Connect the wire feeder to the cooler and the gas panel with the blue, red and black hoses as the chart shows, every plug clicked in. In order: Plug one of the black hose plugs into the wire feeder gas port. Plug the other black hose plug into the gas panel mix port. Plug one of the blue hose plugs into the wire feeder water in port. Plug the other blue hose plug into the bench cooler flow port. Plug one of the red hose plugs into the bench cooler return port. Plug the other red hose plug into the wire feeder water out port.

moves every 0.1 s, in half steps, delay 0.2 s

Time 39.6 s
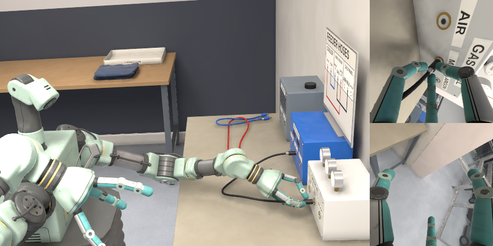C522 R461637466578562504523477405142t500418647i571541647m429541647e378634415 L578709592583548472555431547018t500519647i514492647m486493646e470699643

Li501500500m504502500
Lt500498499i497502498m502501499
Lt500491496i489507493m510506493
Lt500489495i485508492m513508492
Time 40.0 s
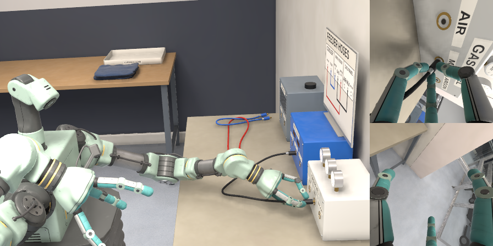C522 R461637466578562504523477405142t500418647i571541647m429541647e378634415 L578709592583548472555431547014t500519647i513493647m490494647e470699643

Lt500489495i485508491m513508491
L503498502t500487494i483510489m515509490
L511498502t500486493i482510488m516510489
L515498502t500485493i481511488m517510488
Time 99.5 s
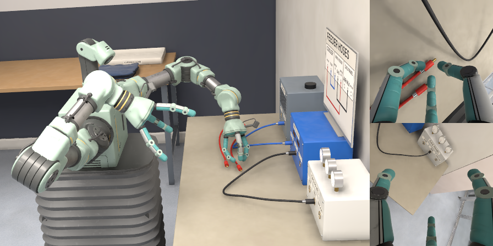C522 R483637572578562504523477405142t500418647i571541647m429541647e400634521 L538714684508585449514448416028t500522647i519489646m482489646e491645770

L526510504494482499500
L531504507490478496500
L525502509482480496500
L518500509474484493500
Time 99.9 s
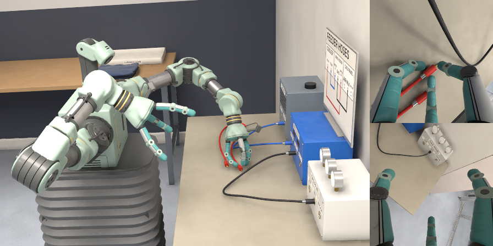C522 R483636572578562504523477405142t500418647i571541647m429541647e400634521 L541717684511585449519448417028t500522647i519489646m481490646e494645767

L505502510464492489500m499499501
L499502509458496488500
L495502511456498487500
L496502510459498486500
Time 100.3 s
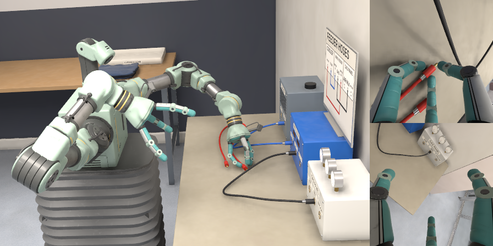C522 R483637572578562504523477405142t500418647i571541647m429541647e400634521 L544718684518578440523437426028t500522647i519489646m481489646e491650771

L496506507467498489500
L497510505475500491500
L497516505484500495500
L498518503489500495500
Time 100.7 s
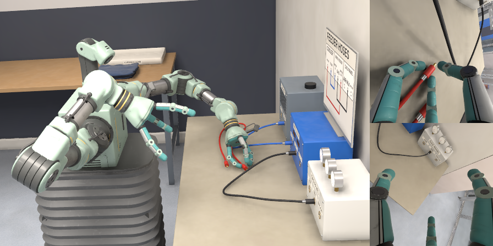C522 R483636572578562504523477405142t500418647i571541647m429541647e400634521 L544718685523563426519422440028t500522647i519489646m480489647e485662779

L498516503m501500500
Lm501498500
Li500497501
Lt500495500i496498501m505498500
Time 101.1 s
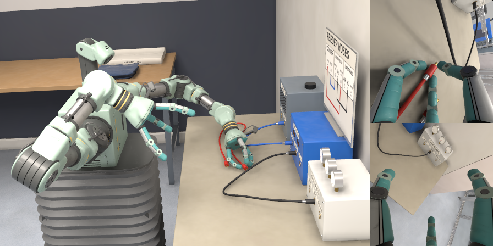C522 R483636572578562504523477405142t500418647i571541647m429541647e400634521 L543720685525557422517418445026t500522647i519492646m481493646e482667781

Li496498501m505498501
Lt500495500i496498501m505498501
Lt500495500i496498501m505498501
Lt500498500i498497501m502497501
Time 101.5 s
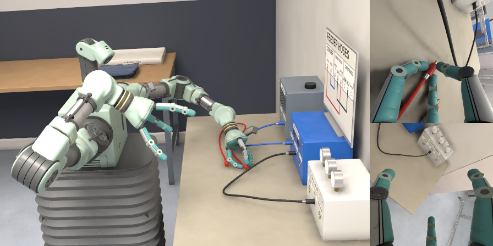C522 R483637572578562504523477405142t500418647i571541647m429541647e400634521 L544720686525557422517418446020t500519647i516494645m483495646e482668781

Lt500498499i496498499m505499499
Lt500496497i492501496m508501496
Lt500493496i490502495m511502494
hold
Lt500496498
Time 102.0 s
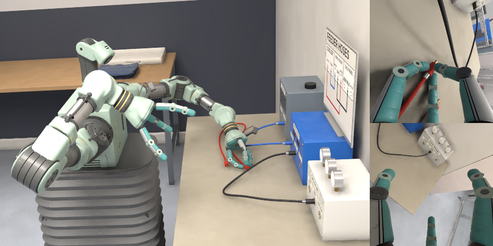C522 R483637572578562504523477405142t500418647i571541647m429541647e400634521 L544720686525557422517418446013t500514646i514496645m486496646e482668781

Lm510501496
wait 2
L497488501i489501495m511502495
L498472503t500496498
L500454512499496502500i489502495
L504438524499492502500
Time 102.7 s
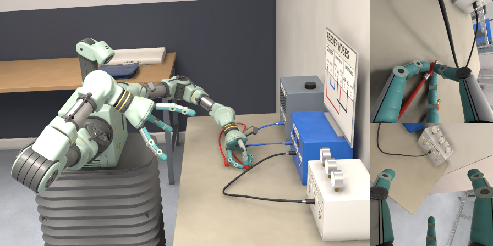C522 R483637572578562504523477405142t500418647i571541647m429541647e400634521 L544721685525557422517418446011t500512644i514496645m487496645e482668781

L505432534498488503500
L505428541498486503500
L507428545497484505500m512502495
L510430549495482504500i489503495
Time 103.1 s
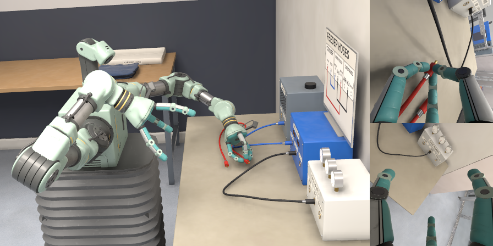C522 R483637572578562504523477405142t500418647i571541647m429541647e400634521 L544715687526557422519418446010t500511644i513495645m487496645e481664783

L512436557495478504500t500498499
L512446567492472505500e460472534
L515460578489466503500m512503494e452480539
L517474586485460502500e446490541
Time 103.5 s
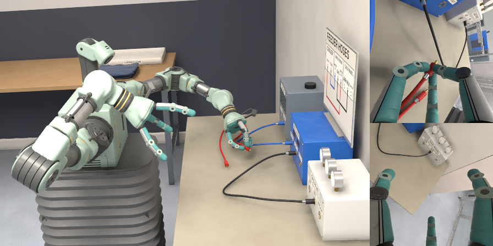C522 R483637572578562504523477405142t500418647i571541647m429541647e400634521 L546703695532556424526417450010t500511644i514495645m487496645e476659787

L519488594482456503500i488503494e441500541
L519492597480454502500e442502539
L519496597480452502500
L519496597480452502500
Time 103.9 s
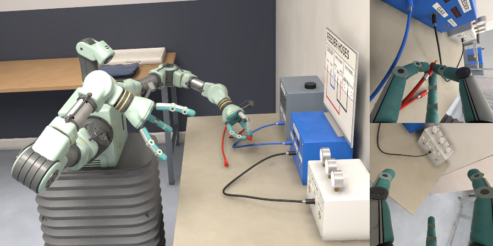C522 R483637572578562504523477405142t500418647i571541647m429541647e400634521 L549699707545552428536415461010t500511644i514495645m487496645e468656793

L519496597482452503500
L521496598482452503500
L519496597482452503500i488502494
L520496595480452502500
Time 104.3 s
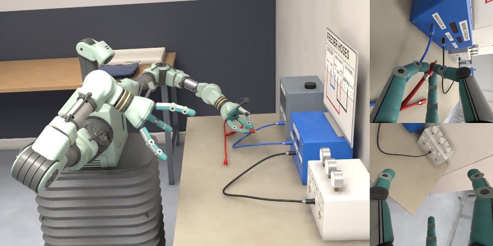C522 R483636572578562504523477405142t500418647i571541647m429541647e400634521 L552698720560546435543413478010t500511644i513495645m487496645e460656798

L520496595482454503500
L522494596485456502500
L521494598486460503500
L523494599490464505500
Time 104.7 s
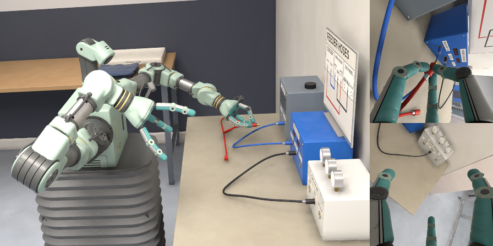C522 R483636572578562504523477405142t500418647i571541647m429541647e400634521 L556698737575541449548412500010t500511644i513495645m487496645e453657802

L523494599490468508500
L523494599494472510500t500499500
L524494598495478511500m513502494e498482503
L522494596498482511500
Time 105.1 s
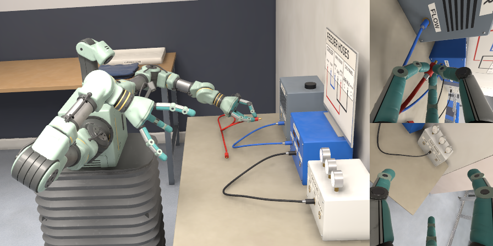C522 R483636572578562504523477405142t500418647i571541647m429541647e400634521 L560698750583540460548414513010t500511644i513495645m487496645e449659803

L524494598500484512500
L524494598501486513500
L525496596500488514500
L529500589501488513500
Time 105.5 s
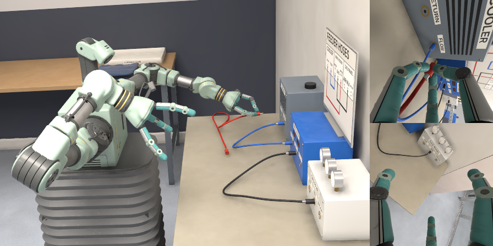C522 R483636572578562504523477405142t500418647i571541647m429541647e401634521 L564697767584544470551417522010t500511644i513495645m487496645e448657803

L537510573501490510500
L544524554502492508500i488503494
L550534534
L550540517
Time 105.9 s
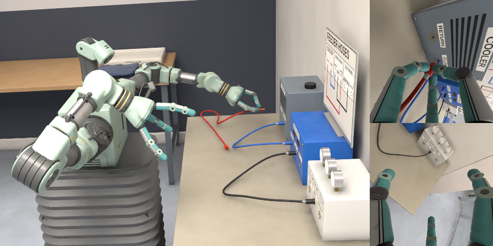C522 R483636572578562504523477405142t500418647i571541647m429541647e401634521 L568698780583550475556421525010t500511644i513495645m487496645e450657803

L548540506
L542536500
L527524498
hold
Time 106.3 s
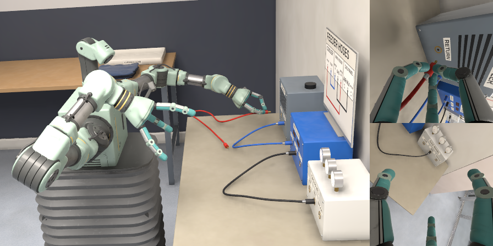C522 R483636572578562504523477405142t500418647i571541647m429541647e401634521 L576704785582552477557422526010t500511644i513495645m487496645e458659799

hold
L500498500
hold
L498498499
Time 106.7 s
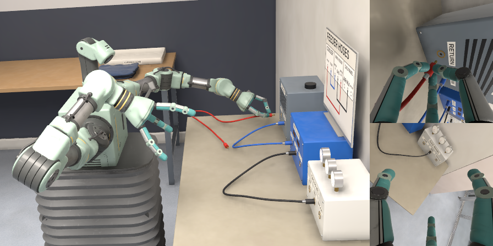C522 R483636572578562504523477405142t500418647i571541647m429541647e401634521 L580707785582552477557422526010t500511644i513495645m487496645e462662797

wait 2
L513496499499502502500t500494497i482506490m519505490
L527496498499504502500t500492496i479507488m521507487
L538498496i479507487m522507487
L536498495
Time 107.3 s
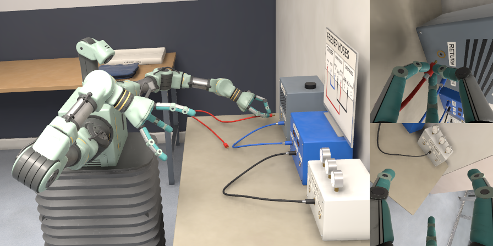C522 R483636572578562504523477405142t500418647i571541647m429541647e401634521 L580707785582553477557422526010t500511644i513495645m487496645e463662797

L528498496500502500500i479507487
L522496499
L517496499
L517496499
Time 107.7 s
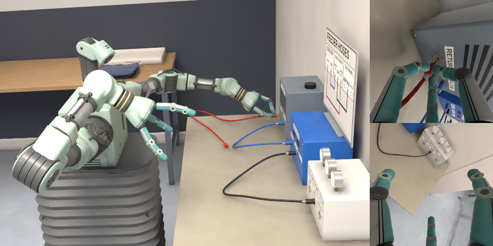C522 R483636572578562504523477405142t500418647i571541647m429541647e401634521 L585708784581553476558423525009t500510644i513496644m487496645e469664793

L515496498
L515496498
L514498497i478507487m522507487
Lt500495497
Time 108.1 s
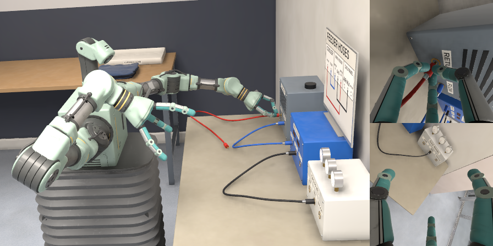C522 R483636572578562504523477405142t500418647i571541647m429541647e401634521 L588707784581553475558423525008t500509643i513496644m487496645e471665791

hold
Li479506488m521507487
Lt500495498
hold
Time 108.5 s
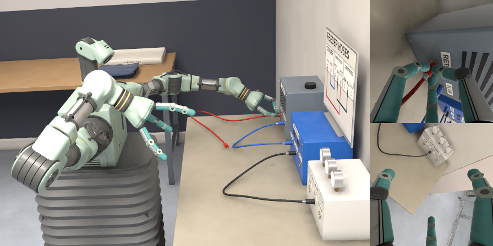C522 R483636572578562504523477405142t500418647i571541647m429541647e401634521 L589707784581553475558423525008t500509643i513496644m488495645e473665790

Lt500497498i484506491m516506491
L499498497t500499499i494502497m506502497
L498498496t500501500i501500500m499500500
L495498497t500502500i501499500m498499500
Lt500503500i501499500
L489498498
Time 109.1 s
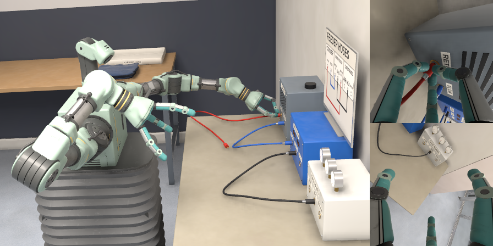C522 R483636572578562504523477405142t500418647i571541647m429541647e401634521 L590707784581553475558423525010t500510643i514495645m487495645e473665790

L482500498
L478502498
L477504500
L482504498
